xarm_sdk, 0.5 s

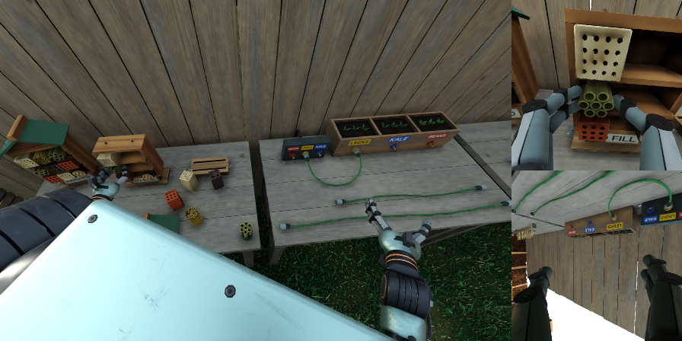R 477 -265 297, 96 -8 -27, 6 100 -7, 126, tips 0 -75 146, 12 74 147, -12 74 147. L 307 753 162, 85 49 -16, 50 -86 3, 43, tips 0 31 145, 12 -29 146, -12 -30 146. Base. Camera 115 29 841, 52 22 -83, 40 -92 0
right.set_servo_cartesian([476.7, -265.5, 297.4, -165.9, 73.6, -170.0])
right.set_gripper_position(850)
right.move_thumb(0.0, -74.9, 145.6)
right.move_index(11.5, 73.7, 146.7)
right.move_middle(-11.5, 73.7, 146.7)
left.set_servo_cartesian([307.1, 752.6, 162.0, 170.7, -80.5, 39.4])
left.set_gripper_position(291)
left.move_thumb(0.0, 30.8, 145.5)
left.move_index(11.5, -29.4, 146.4)
left.move_middle(-11.5, -29.6, 146.4)
base.move(0.0, 0.0, 0.0)

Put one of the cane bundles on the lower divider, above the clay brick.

right.set_servo_cartesian([477.9, -264.4, 297.2, -165.8, 73.5, -169.9])
right.move_index(11.5, 73.6, 146.8)
right.move_middle(-11.5, 73.6, 146.8)
left.set_servo_cartesian([299.9, 747.9, 161.5, 170.4, -80.7, 39.5])
left.set_gripper_position(390)
left.move_thumb(0.0, 37.3, 144.8)
left.move_index(11.5, -38.8, 146.5)
left.move_middle(-11.5, -36.6, 146.4)
base.move(0.1, 0.0, 0.0)
